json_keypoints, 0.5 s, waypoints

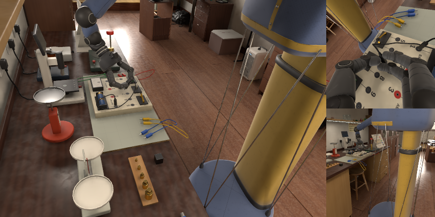R 620 -241 844, -55 43 -72, 78 57 -25, 0, tips 0 -11 159, 15 13 162, -15 2 157. Base. Camera 733 730 1431, -24 -77 -59, -97 23 9
{"arm": {"points": [686.0, -292.9, 930.1, 612.5, -246.8, 846.6, 628.2, -235.4, 841.5], "thumb": [0.0, -10.9, 159.3], "index": [15.2, 13.0, 162.0], "middle": [-15.2, 2.2, 157.1]}, "base": [0.0, 0.0, 0.000]}

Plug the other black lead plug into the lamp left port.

{"arm": {"points": [679.3, -246.6, 994.6, 653.6, -243.9, 877.0, 668.9, -231.0, 875.7], "thumb": [0.0, -2.0, 153.2], "index": [15.2, 1.0, 155.5], "middle": [-15.2, 1.4, 157.1]}, "base": [-0.1, 0.1, 0.000]}
